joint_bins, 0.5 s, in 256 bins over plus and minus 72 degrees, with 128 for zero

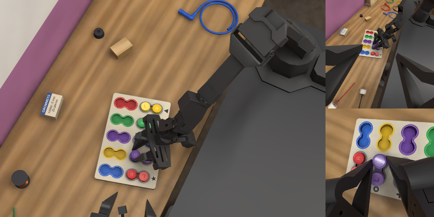R joints 64 33 106 124 -18 76, 332 -32 783, 44 33 -83, 62 -79 1, 26. L joints 48 -23 131 48 29 113, 256 145 1045, 23 -78 -58, -97 -22 -9, 66. Camera 117 366 2234, 13 -35 -93, -90 -43 3

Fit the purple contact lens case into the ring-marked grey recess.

128 131 128 121 129 135 63 128 128 128 128 128 128 255
